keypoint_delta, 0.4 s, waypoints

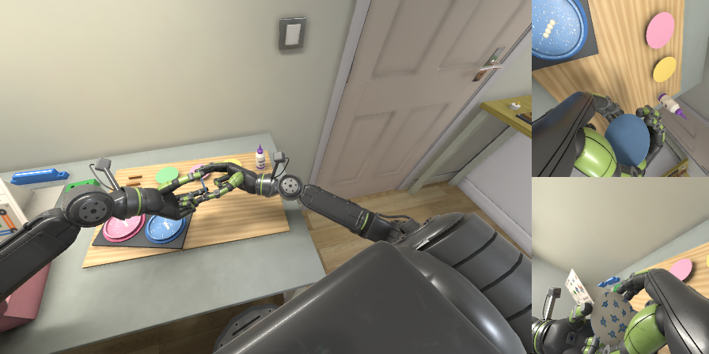R -157 422 326, -89 -4 -46, -46 9 88, 75, tips 15 1 125, 24 92 126, 6 90 125, -10 40 65, -21 39 59. L -164 418 320, 87 1 50, 8 -99 -13, 73, tips 15 -4 125, 24 -92 126, 6 -90 126, -10 -40 64, -21 -39 58. Base. Camera 590, 0 77 64, 100 0 0

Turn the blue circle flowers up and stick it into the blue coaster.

R500500500498500504502500496t500502500i500499500m500499500r500500499l500501499 L500500500501489499499511501t500505500i500496500m500493500r500500500l500500500 B500500500
